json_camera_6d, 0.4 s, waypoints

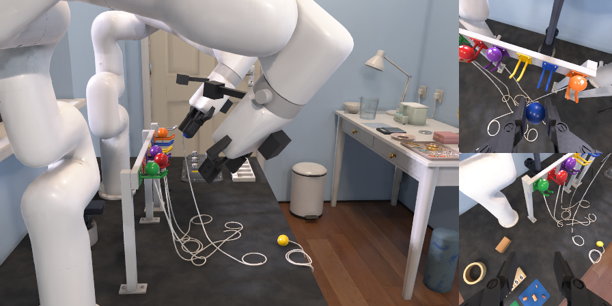R -11 18 654, -51 63 58, 61 -22 76, 56. L -104 -71 1031, -59 81 -3, -42 -28 86, 28. Camera 547, 2 -96 -29
{"right": {"position": [-0.011, 0.018, 0.654], "rotation": [-0.610, -0.743, 0.274, 0.607, -0.216, 0.765], "gripper": 0.056}, "left": {"position": [-0.104, -0.071, 1.031], "rotation": [-0.688, -0.524, -0.502, -0.419, -0.278, 0.864], "gripper": 0.028}}

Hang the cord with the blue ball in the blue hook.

{"right": {"position": [-0.011, 0.018, 0.654], "rotation": [-0.610, -0.743, 0.275, 0.607, -0.216, 0.764], "gripper": 0.056}, "left": {"position": [-0.142, -0.069, 1.028], "rotation": [-0.689, -0.523, -0.502, -0.419, -0.278, 0.865], "gripper": 0.018}}
